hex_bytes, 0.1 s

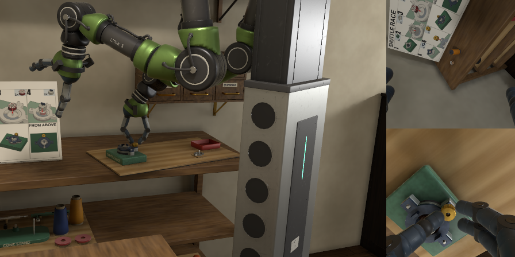R -189 432 1611, 2 100 0, 100 -2 7, 14, tips 0 -16 146, 12 14 147, -12 15 146. L -387 202 1237, -61 64 46, 51 77 -39, 126, tips 0 75 145, 12 -74 147, -12 -74 147. Base. Camera 512, 1 23 97, 100 -5 0

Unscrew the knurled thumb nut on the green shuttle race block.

8048088057FF80D810E5A800800800800800800800800800800800800800800800000800800800800800800800800800800800800
